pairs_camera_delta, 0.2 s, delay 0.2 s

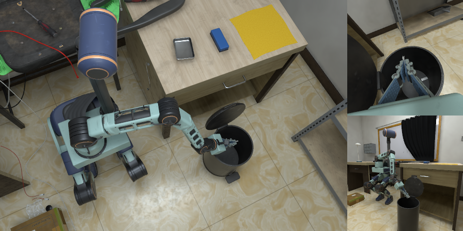R 328 152 1677, 71 1 70, 30 90 -32, 2. Camera 2010, 5 -36 -93

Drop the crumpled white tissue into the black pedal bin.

position x=-3 y=+25 z=+61 rotation rx=-0.5 ry=+0.8 rz=+2.4 grip=-2
